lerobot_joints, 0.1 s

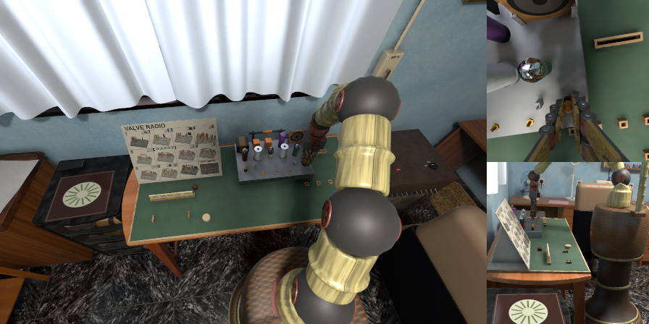R joints 26 27 34 81 0 37 166, 579 -270 95, 0 0 -100, -22 -97 0, 12. Torso joints 263. Base. Camera 51 172 959, 56 -13 -82, -23 -97 0
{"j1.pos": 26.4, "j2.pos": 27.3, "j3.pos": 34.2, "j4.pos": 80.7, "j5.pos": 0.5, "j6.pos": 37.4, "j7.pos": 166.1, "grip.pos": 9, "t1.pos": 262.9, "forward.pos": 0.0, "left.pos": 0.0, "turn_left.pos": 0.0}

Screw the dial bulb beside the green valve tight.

{"j1.pos": 26.4, "j2.pos": 27.4, "j3.pos": 34.0, "j4.pos": 80.5, "j5.pos": 0.3, "j6.pos": 38.3, "j7.pos": 165.7, "grip.pos": 17, "t1.pos": 263.1, "forward.pos": -0.1, "left.pos": 0.0, "turn_left.pos": 0.0}
